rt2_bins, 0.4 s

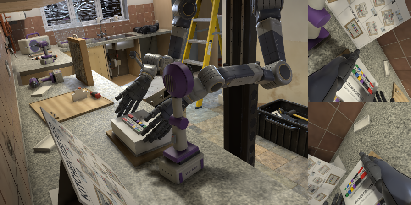R 603 -52 1050, 61 76 -24, 52 -61 -60, 28, tips 55 104 74, 26 141 100, 4 153 103, -18 145 97, -40 123 85. L 631 56 1050, 16 -96 -22, -75 -27 60, 28, tips 55 -104 74, 26 -141 100, 4 -153 103, -18 -145 98, -40 -123 85. Base. Camera 1157 672 1402, -62 -69 -37, -71 70 -10

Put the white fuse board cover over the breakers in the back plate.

0 127 128 123 128 128 127 189 128 128 128 128 128 128 128 130 127 128 128 128 128 128 128 128 129 123 128 128 128 185 128 128 128 128 128 128 128 128 127 128 128 128 128 128 128 128 128 128
